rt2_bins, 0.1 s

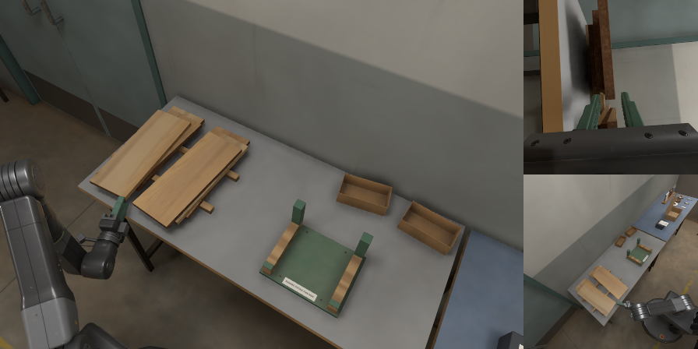R 500 307 63, 90 43 0, 0 0 100, 31. Base. Camera 160 -445 1148, 51 31 -80, 52 -86 0

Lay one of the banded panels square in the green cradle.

0 133 130 128 128 128 128 184 128 128 128
